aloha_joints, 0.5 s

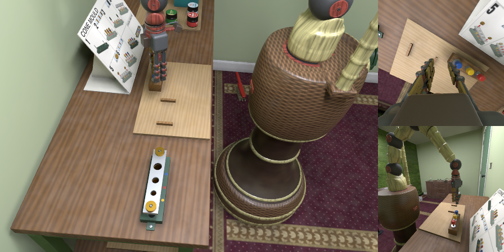R joints -6 17 36 91 1 35 -25, 581 57 141, 1 1 -100, 49 -87 -1, 39. Torso joints 267. Base. Camera 487 881 835, -3 -64 -77, -100 -1 5
[-0.096, 0.298, 0.633, 1.585, 0.021, 0.612, -0.430, 0.30, 0.267, 0.000, 0.000, 0.000]

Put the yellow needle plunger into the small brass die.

[0.065, 0.316, 0.623, 1.562, 0.006, 0.633, -1.369, 0.30, 0.267, 0.000, 0.000, 0.000]
